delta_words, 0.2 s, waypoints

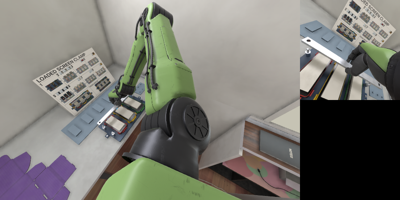R -208 587 418, 0 100 0, -85 0 53, 17, tips 16 31 124, 24 63 125, 6 63 125, -10 43 56. Base. Head -68 53. Camera 695, 0 79 61, 100 0 0

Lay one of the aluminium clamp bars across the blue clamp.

R right 1 up 1 near 1 ccw 1 tipleft 1 close 15t501515496i499493497m500494498r500500500 B500500500 E501500
